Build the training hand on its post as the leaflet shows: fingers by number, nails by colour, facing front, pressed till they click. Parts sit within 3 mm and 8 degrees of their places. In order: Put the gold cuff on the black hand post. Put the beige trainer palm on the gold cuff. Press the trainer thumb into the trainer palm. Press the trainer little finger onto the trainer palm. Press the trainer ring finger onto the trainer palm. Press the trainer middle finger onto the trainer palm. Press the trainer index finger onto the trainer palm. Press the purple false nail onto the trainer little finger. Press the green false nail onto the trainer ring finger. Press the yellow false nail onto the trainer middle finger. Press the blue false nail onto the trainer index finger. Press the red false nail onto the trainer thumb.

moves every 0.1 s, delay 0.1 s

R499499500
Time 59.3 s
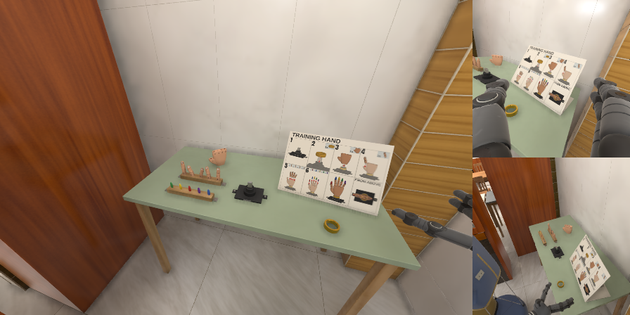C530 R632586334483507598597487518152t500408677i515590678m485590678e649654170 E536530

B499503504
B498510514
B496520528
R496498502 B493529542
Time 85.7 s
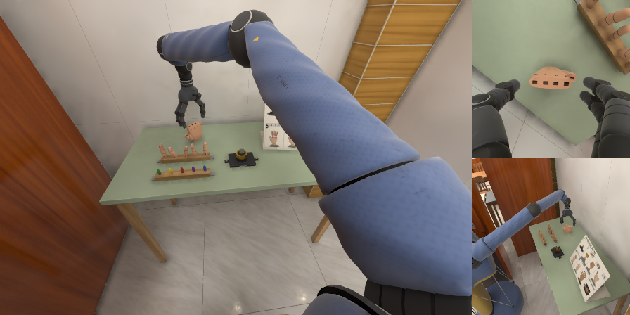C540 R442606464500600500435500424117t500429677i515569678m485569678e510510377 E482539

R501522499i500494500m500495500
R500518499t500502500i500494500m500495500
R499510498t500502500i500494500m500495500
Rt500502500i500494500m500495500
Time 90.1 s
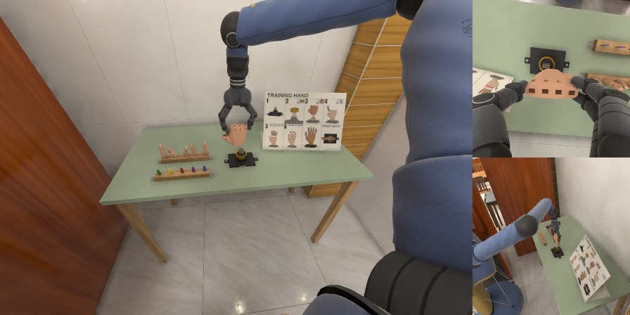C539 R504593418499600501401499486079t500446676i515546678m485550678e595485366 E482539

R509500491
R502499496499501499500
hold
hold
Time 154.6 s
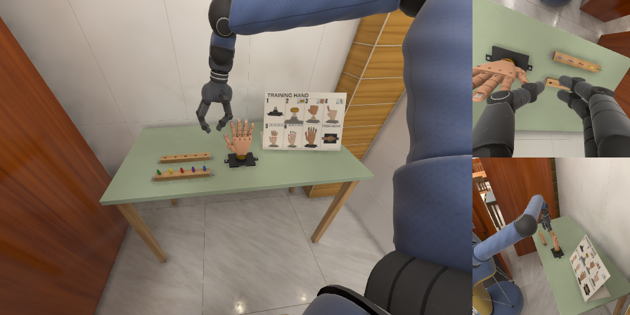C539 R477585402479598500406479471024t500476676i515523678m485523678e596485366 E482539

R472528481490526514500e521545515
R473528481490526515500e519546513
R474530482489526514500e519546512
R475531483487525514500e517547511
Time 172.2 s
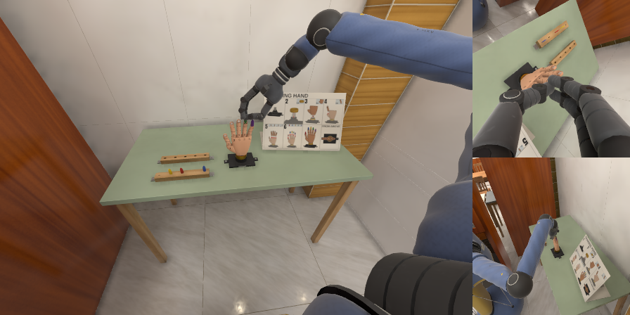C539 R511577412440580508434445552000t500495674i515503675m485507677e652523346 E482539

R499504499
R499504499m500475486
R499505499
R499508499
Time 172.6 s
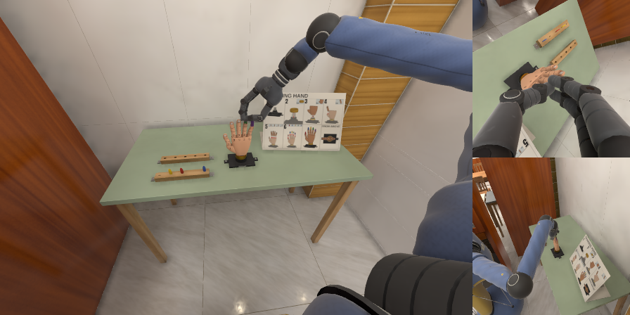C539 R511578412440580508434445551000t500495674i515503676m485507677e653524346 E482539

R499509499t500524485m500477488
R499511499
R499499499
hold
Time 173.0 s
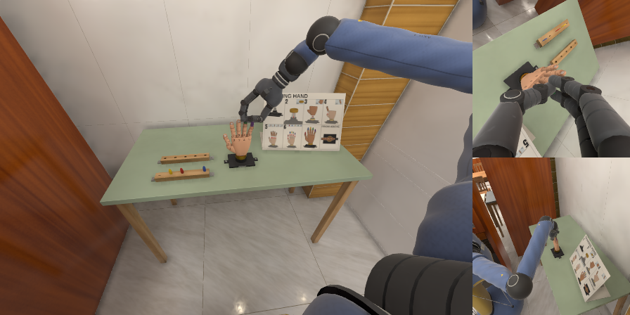C539 R511579413440579509434444551000t500497673i515504676m485508677e653525346 E482539

hold
hold
hold
hold
R498498498
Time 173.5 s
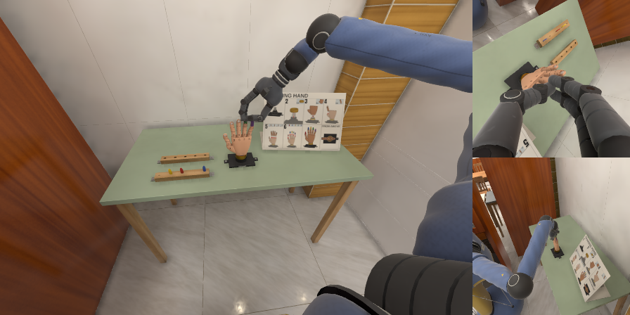C539 R511579412440580508434445552000t500497673i515504676m485508678e653525346 E482539

R498497498500499500500
hold
hold
R499496498
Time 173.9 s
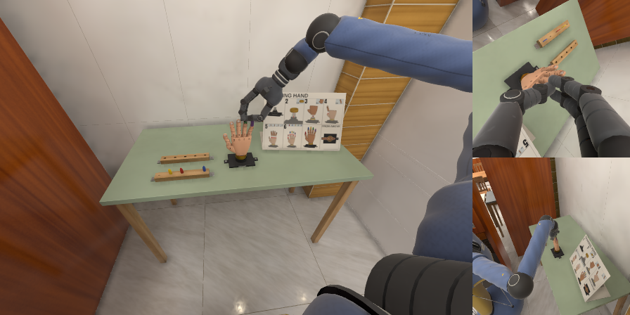C539 R511579412440580508434445551000t500496673i515503676m485508678e652525346 E482539

hold
hold
Rt500522486m500477488
Rt500514491i500489494m500485492
Rt500498499i500503499m500499497
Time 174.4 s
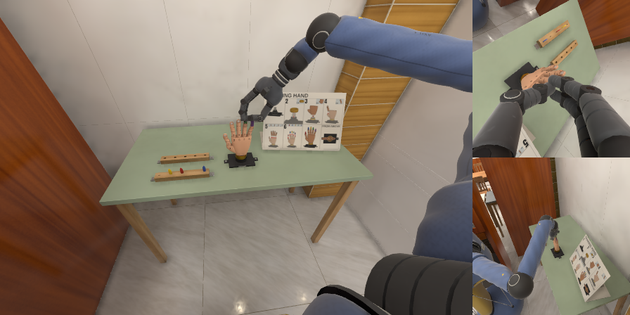C540 R511578412440580508434445551000t500496673i515503676m485507678e653525346 E482539

R497495498t500486503i500513502m500509500
R492489496t500485504i500514503m500511501
R484484493t500485504m500511502
R470495489499501499500t500494501m500505501
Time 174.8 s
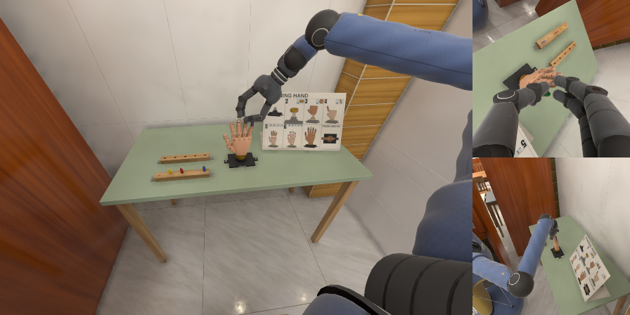C539 R509576411440580508434445551010t500483677i515515678m485516678e652524347 E482539

R458511485498501499500t500499500m500501500e477494520
R454521484497501500500t500502499e476497521
R455524484498502500500e476500521
R455524483498502500500e473503523
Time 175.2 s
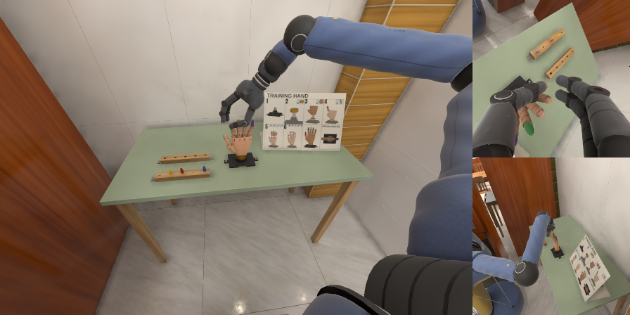C539 R492581406441581506434448554016t500480677i515518678m485519678e642520355 E482539

R454524482498501500500e471504524
R454525483498501500500e469505524
R454525483498501501500e467506523
R454525483497501501500e465507523
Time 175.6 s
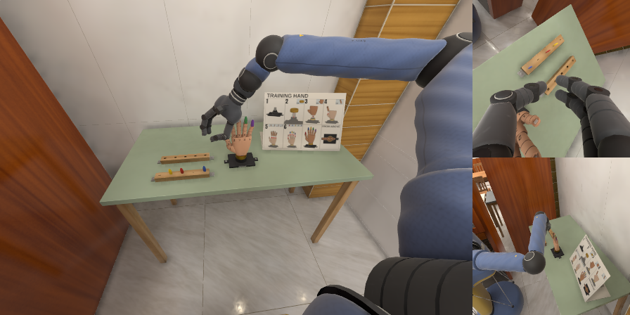C539 R472592399442581504435450557015t500480676i515518678m485519678e628520365 E482539

R454525483497502500500e464507523
R455525483498502500500e461509522
R454525483498501500500e460512522
R455525483498501500500e458514521
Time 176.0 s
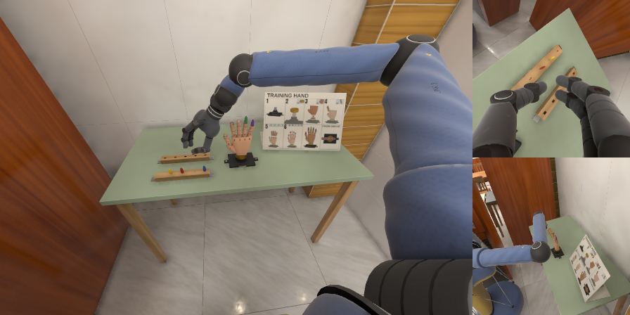C539 R453603392443582502436453560015t500480676i515518678m485519678e611522375 E482539

R455525484498502500500e458513519
R459524485e461514516
R465523486498501501500e466513512
R474520490e476514509
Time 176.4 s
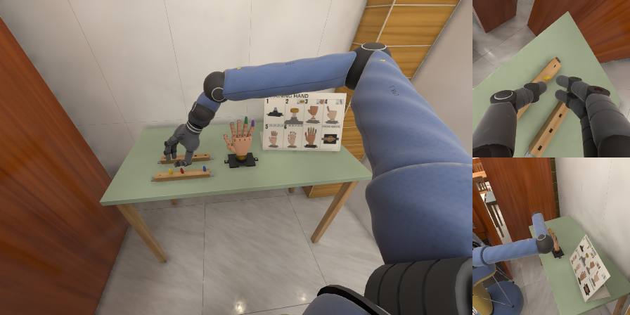C540 R435615386443582501436456563015t500480676i515518678m485519678e592526384 E482539

R483517493
R492509496
R498503498
hold
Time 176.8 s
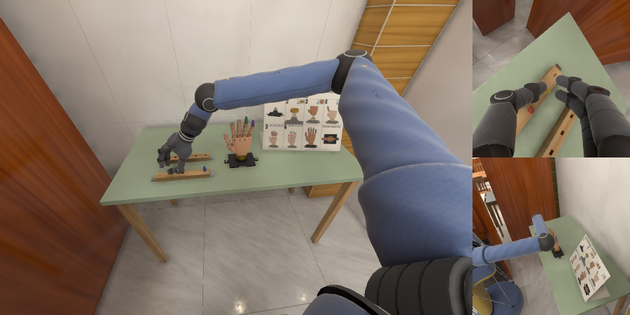C540 R429621383443582500437456564015t500480676i515518678m485519678e583531387 E482539

hold
R499506499500500499500t500504500i500495500m500496500
R499512499m500495500
R499510499t500504500i500494500m500495500
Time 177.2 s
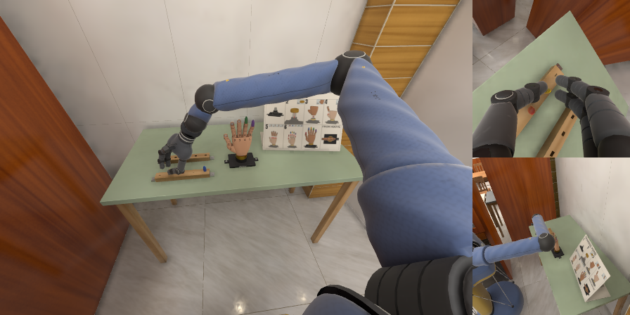C539 R428623384443582500437456564011t500483676i515516678m485517678e583531387 E482539

Rt500504500i500494500m500495500
Rt500504500i500494500m500495500
R499498499t500504500m500495500
Rt500504501m500495500
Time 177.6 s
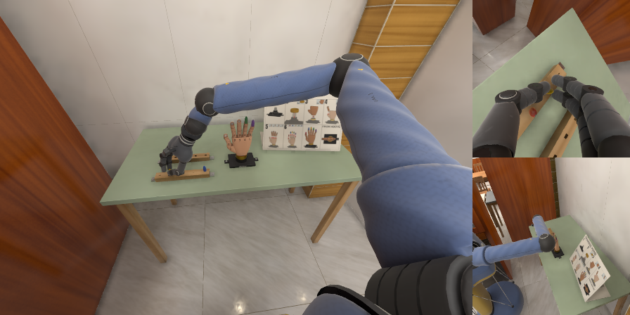C540 R429625384443582500437456564000t500487676i515509678m485511678e583533387 E482539

Rt500502499i500497499m500498499
Rt500512494i500489495m500490495
Rt500522488i500481491m500482491
Rt500527484i500478488m500477488
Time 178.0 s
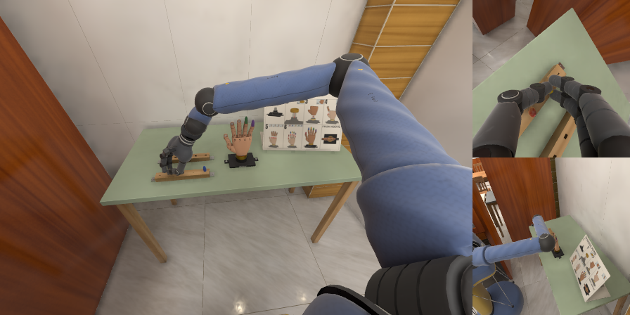C540 R428625384443582500437456564000t500492675i515503677m485507677e582533387 E482539

hold
hold
R505487501
R512476503e516488494
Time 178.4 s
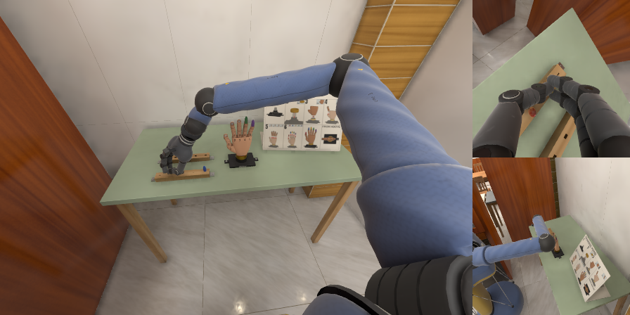C540 R429625384443582500437456564000t500494674i515501676m485506677e583533387 E482539

R523469506501500500500e527483490
R532469509502499500500e535485487
R537468511503499500500e541487485
R540471512503498500500t500524486e542490483
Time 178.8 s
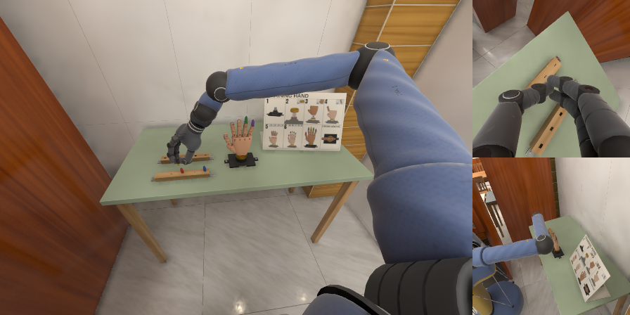C539 R440612387443582502437454562000t500494674i515501676m485506677e593526383 E482539

R541472513502498499500e542492482
R541472513502499499500e541491480
R540471512503499500500e539493479
R541471512503498500500e539495478
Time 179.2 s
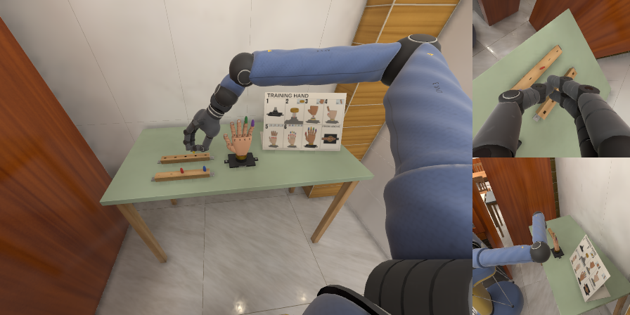C540 R458600393442582504436452559000t500494674i515501676m485506677e611521375 E482539

R541471513502498499500e537495478
R541471513502499499500e535495477
R540471513503499499500
R541471512503499499500
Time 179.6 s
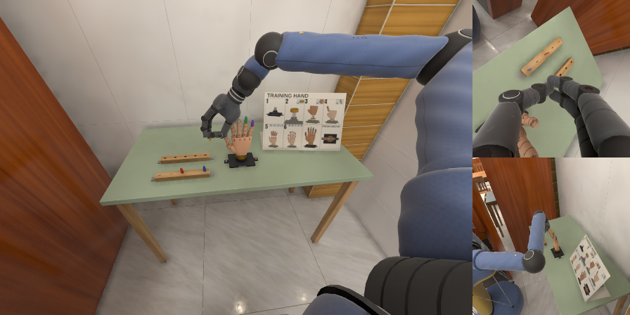C539 R476588399442581506435449556000t500494674i515501676m485506677e628519365 E482539

R541471512502498500500
R540471513502498500500e528499477
R537476512502499499500e523498480
R533480511502499499500e519500483
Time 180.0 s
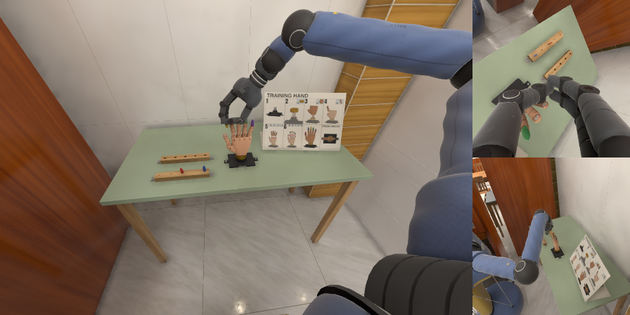C539 R493576405441581507434447553000t500494674i515501676m485506677e641518355 E482539

R526488511
R518496510501500499500m500478488
R508500506
hold
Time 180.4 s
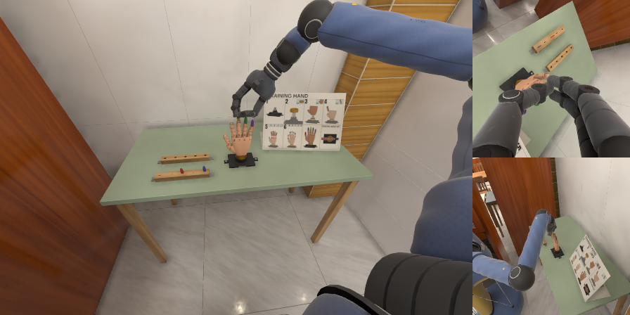C539 R504572410442581509433446551000t500494674i515501676m485506677e647519350 E482539

R499499498
hold
hold
hold
R499499500
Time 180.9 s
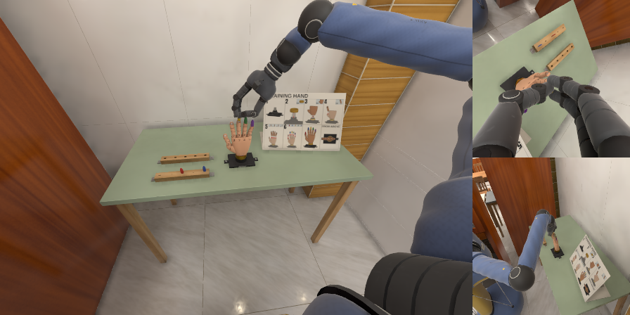C539 R504573410442581509433447551000t500494674i515501676m485506677e647519350 E482539

R498500502
R498501503
R499501502
R500501500
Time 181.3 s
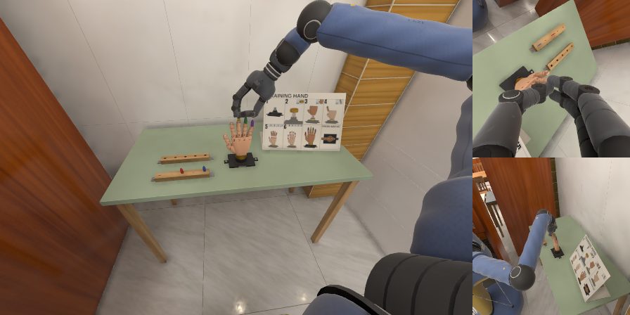C539 R504573411442581509433447551000t500494674i515501676m485506677e647519350 E482539

R500501499
R499502499
R499503499
R499504500
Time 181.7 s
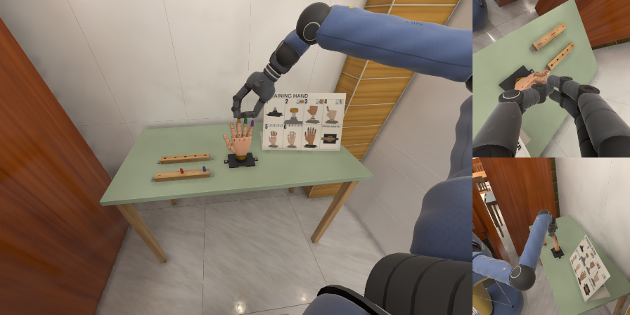C539 R504574411442581509433447551000t500494674i515501676m485506677e647520350 E482539

R499504500
R499504499
R500504499
R500505499
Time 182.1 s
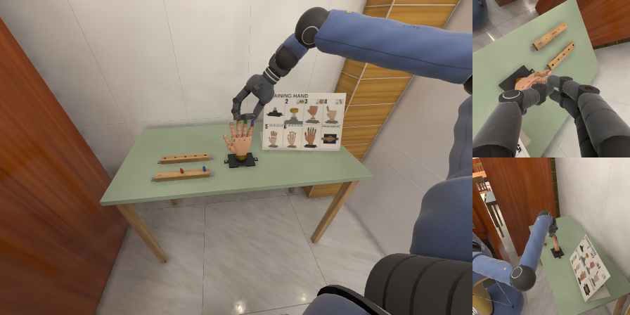C539 R504577411442581508433447551000t500494674i515501676m485506677e647521351 E482539

R499507499
R499509499t500522487m500476487
R499510499
R499499499500500500500t500523486m500478489
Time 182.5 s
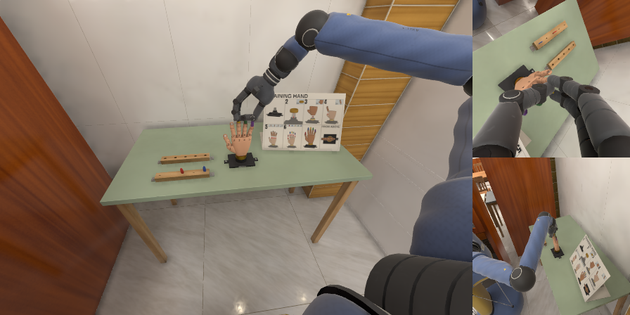C539 R504578412442581509433446551000t500495674i515502676m485507677e647522351 E482539

hold
hold
hold
hold
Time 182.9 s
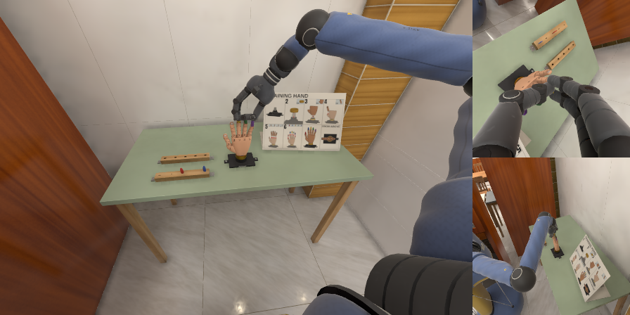C539 R504577412442581509433446551000t500495674i515502676m485507677e647522351 E482539

hold
R499498499499500500500
R499496499
hold
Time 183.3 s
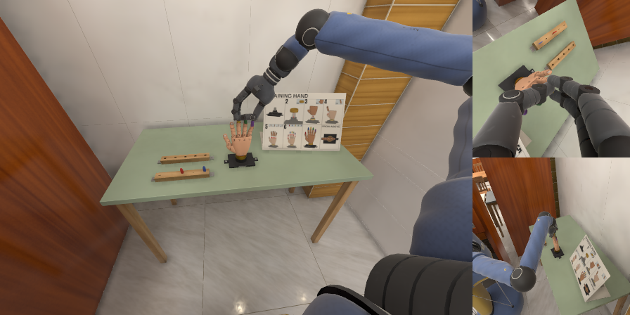C539 R504577411442581508433446552000t500495674i515502676m485507677e647522351 E482539

hold
Rt500518489i500485492m500484492
R499497498t500506497i500495498m500494498
Rt500499500i500501500m500501500
Rt500499500i500502500m500502500
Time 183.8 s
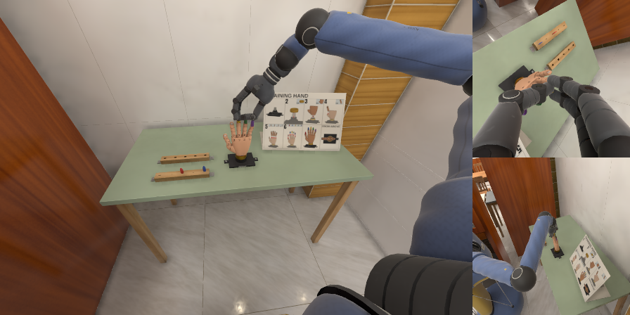C539 R504577411442581508433447552000t500494674i515502676m485507677e647522351 E482539

Rt500498500i500503500m500504500
Rt500497500i500504500m500504500
Rt500489501i500512501m500509500
Rt500487502i500512502m500510500
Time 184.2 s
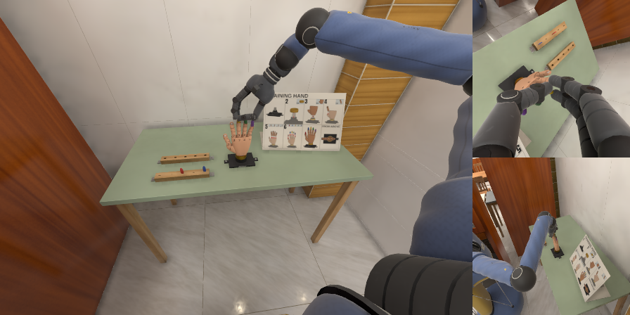C539 R504577411442581508433446552000t500491674i515505676m485511678e647522351 E482539

Rt500491501m500507500
Rt500498501i500505501m500502501
Rm500499500
Rm500499500
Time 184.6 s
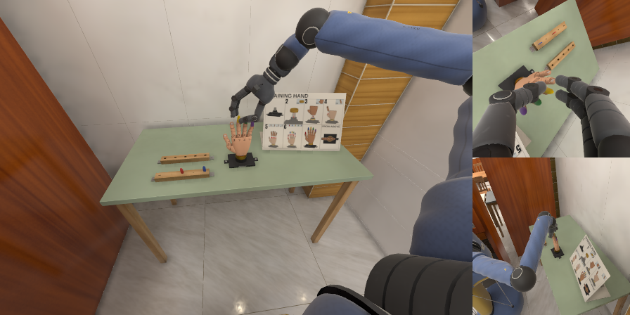C539 R504577411442581508433446552015t500480676i515517678m485519678e647522351 E482539

R498498498
R493493495
R486492491499500499500
R476507485498501499500
R469526481497502499500e485502514
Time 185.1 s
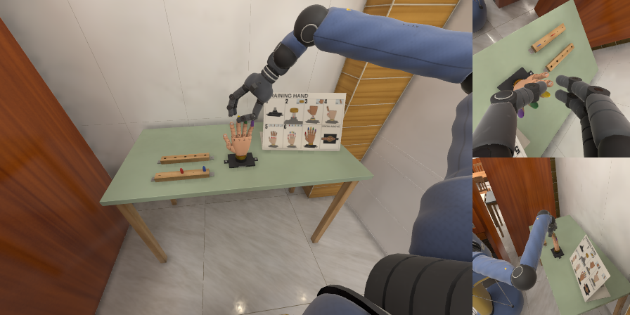C539 R501575410442581508433447552015t500481676i515518678m485518678e645520352 E482539

R466537479496502499500
R467538479496502499500
R467539479497502499500
R468539479497502499500e477509519
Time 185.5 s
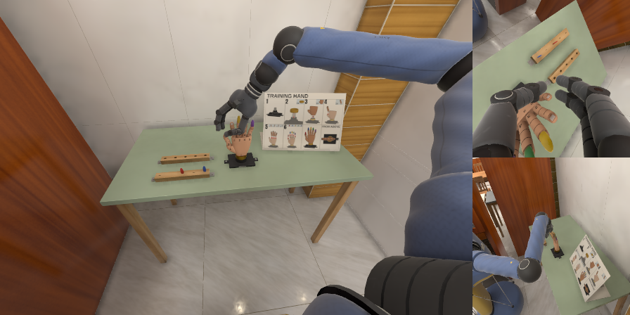C539 R487589402444583505433452557015t500481676i515518678m485518678e637522360 E482539

R468539479496502499500
R468538480496502499500
R471537481497501499500
R475534484497501499500e478513516
